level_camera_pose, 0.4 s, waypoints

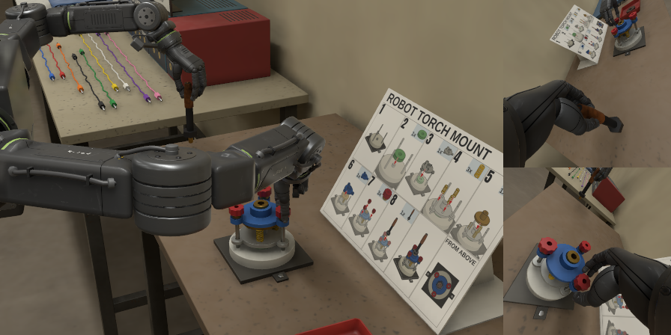R 46 595 985, 0 100 0, -3 0 100, 37, tips 13 14 105, 20 64 106, 5 64 105, -8 34 55, -18 33 50. L -160 525 1407, 0 100 0, -90 0 43, 15, tips 14 -24 105, 19 -52 106, 4 -50 105, -10 -45 102, -23 -46 92. Base. Camera 715, -1 46 89, 100 2 0
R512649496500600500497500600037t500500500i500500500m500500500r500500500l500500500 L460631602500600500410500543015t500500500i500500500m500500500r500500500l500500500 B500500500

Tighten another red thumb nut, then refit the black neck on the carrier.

R512649496500600500497500600028t500505500i500495500m500495500r500500499 L460631602500600500410500543000t502485496i498514495m500501499
